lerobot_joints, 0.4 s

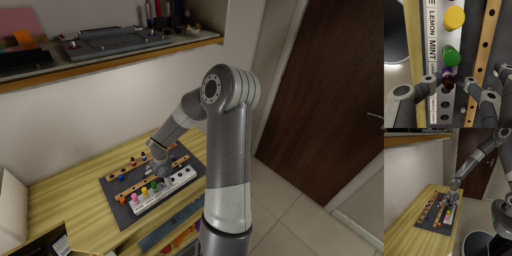R joints 44 33 42 125 -51 37 15, 505 -49 78, 7 1 -100, 99 7 7, 18, tips 0 -21 176, 30 95 176, 0 20 178, -30 95 176. Torso joints 762. Base. Camera 11 109 841, 64 -42 -65, -56 -83 0
{"j1.pos": 44.1, "j2.pos": 33.1, "j3.pos": 42.4, "j4.pos": 125.3, "j5.pos": -51.1, "j6.pos": 36.7, "j7.pos": 15.4, "grip.pos": 12, "thumb_x.pos": 0.0, "thumb_y.pos": -21.4, "thumb_z.pos": 175.8, "index_x.pos": 30.3, "index_y.pos": 95.1, "index_z.pos": 175.9, "middle_x.pos": 0.0, "middle_y.pos": 19.9, "middle_z.pos": 177.8, "ring_x.pos": -30.3, "ring_y.pos": 94.9, "ring_z.pos": 176.0, "t1.pos": 762.2, "forward.pos": 0.0, "left.pos": 0.0, "turn_left.pos": 0.0}

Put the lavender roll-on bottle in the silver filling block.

{"j1.pos": 42.6, "j2.pos": 33.9, "j3.pos": 40.7, "j4.pos": 125.5, "j5.pos": -52.3, "j6.pos": 35.1, "j7.pos": 17.4, "grip.pos": 2, "thumb_x.pos": 0.0, "thumb_y.pos": -11.4, "thumb_z.pos": 172.5, "index_x.pos": 30.3, "index_y.pos": 94.7, "index_z.pos": 176.1, "middle_x.pos": 0.0, "middle_y.pos": 5.0, "middle_z.pos": 172.1, "ring_x.pos": -30.3, "ring_y.pos": 94.5, "ring_z.pos": 176.2, "t1.pos": 762.3, "forward.pos": 0.1, "left.pos": 0.0, "turn_left.pos": 0.0}
